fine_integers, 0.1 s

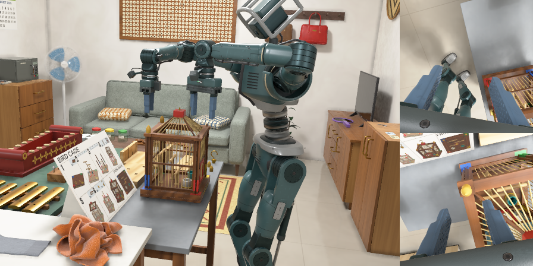R 541 -6 384, 0 0 -100, -39 -92 0, 44. L 399 330 432, 0 0 -100, 64 -76 0, 64. Base. Camera 714 1606 689, -23 -94 -24, -97 22 5
54130,-580,38431,30789,-6188,-21,4404,39886,32985,43213,29499,10781,7,6377,0,0,0

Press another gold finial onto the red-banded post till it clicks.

54144,-586,38402,30785,-6187,-13,4404,39884,32985,43212,29499,10781,8,6377,0,336,-142
